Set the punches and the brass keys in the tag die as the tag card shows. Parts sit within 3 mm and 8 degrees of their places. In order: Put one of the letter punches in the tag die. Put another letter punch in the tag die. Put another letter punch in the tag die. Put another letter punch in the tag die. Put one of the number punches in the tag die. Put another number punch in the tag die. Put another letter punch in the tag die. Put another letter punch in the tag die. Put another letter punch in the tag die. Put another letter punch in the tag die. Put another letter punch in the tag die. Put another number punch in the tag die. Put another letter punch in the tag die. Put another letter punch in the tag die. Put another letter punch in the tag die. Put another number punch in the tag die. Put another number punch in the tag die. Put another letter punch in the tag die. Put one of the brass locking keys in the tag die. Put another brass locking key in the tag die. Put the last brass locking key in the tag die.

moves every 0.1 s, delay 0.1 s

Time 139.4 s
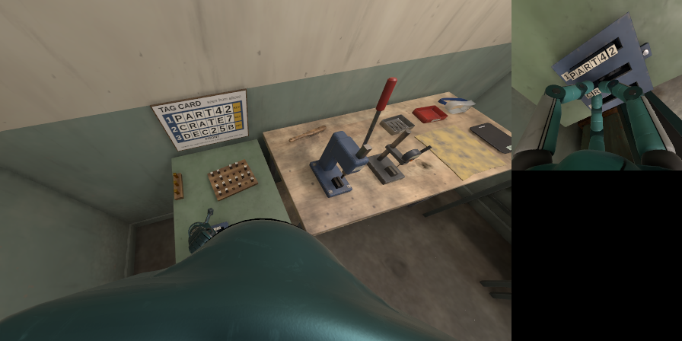C558 R460692284504600502572499430010t500485652i510506652m488507652e525645235

Ri499498499m503496498
R500501500t500502499i499499499m501498499
Rt500501500i499500500m500500501
Rt500499500i501500500m499500500
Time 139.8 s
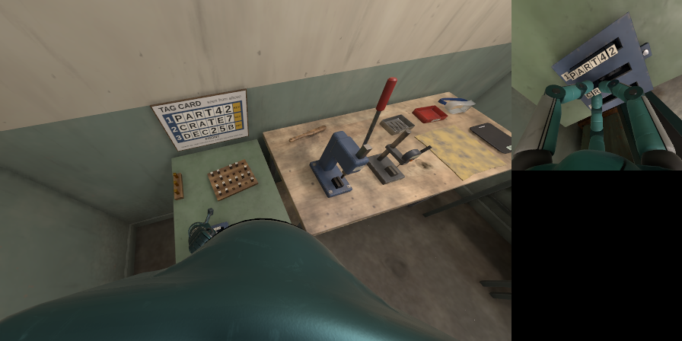C558 R460693284504600502572499430011t500485652i511506652m488507652e525645235

Rt500498500i501501500m499501500
Rt500497499i502501500m498501499
Ri502501500
Rt500499500
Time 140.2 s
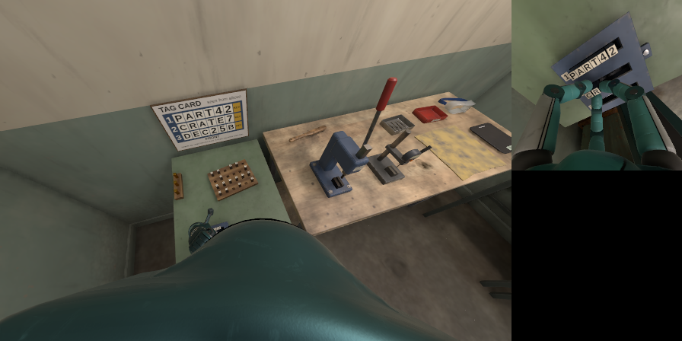C558 R460693284504600502572499430014t500483652i512507652m487508652e525645235

Ri503502500m498501500
R500497500
R500492500
R500486502
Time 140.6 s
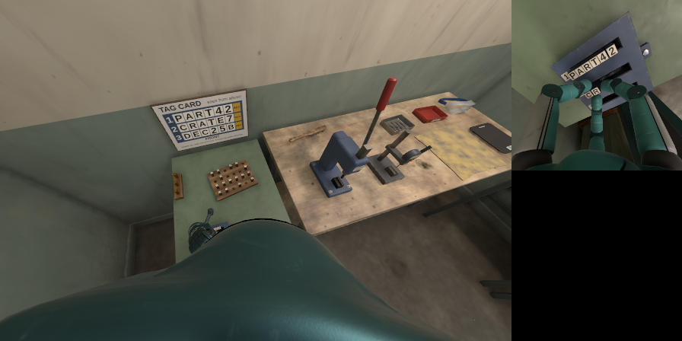C558 R460692284504600502572499430019t500482652i515509652m485509652e525645235

R502480504500502500500
R507479513500507500500
R514483525500512500500
R521489537500518499500
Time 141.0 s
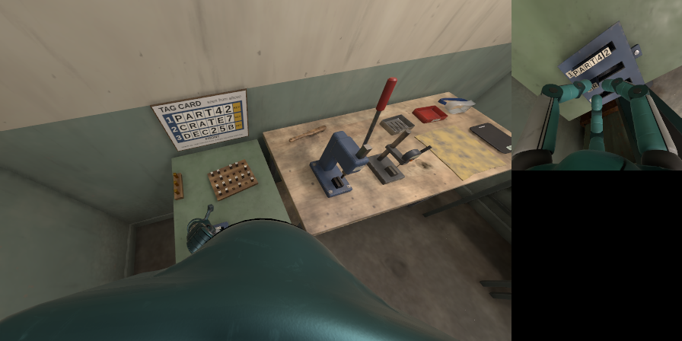C558 R462684288503600502566499425020t500482652i516509653m484509652e521645236

R525494544501522499500m500500501
R527498547501525498500
R528500548501527498500
R528501549501529498500
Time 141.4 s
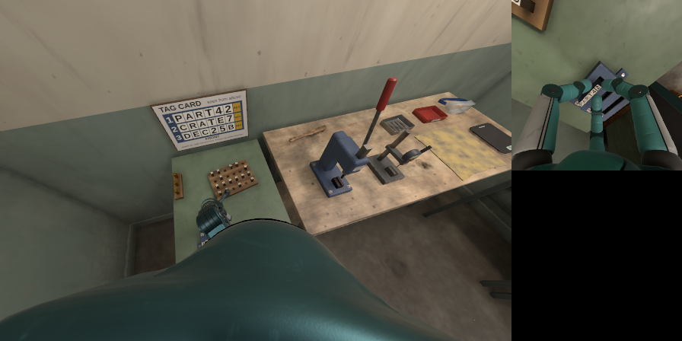C558 R473681307505600501537499407020t500482652i516509653m484509653e512647242

R528501549501531498500
R527501549500533498500
R527501549500535498500
R526501547500538497500
